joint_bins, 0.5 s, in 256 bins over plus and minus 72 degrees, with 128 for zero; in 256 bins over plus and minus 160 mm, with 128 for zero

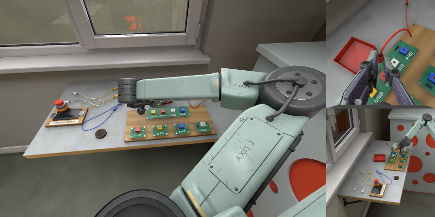R joints 80 113 -89 134 -117 95 -52, 655 -222 111, 39 -64 -66, -91 -38 -18, 10. Torso joints 578. Camera 230 -31 528, 64 -27 -72, -39 -92 0

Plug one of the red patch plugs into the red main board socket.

115 131 116 130 127 133 123 0 128
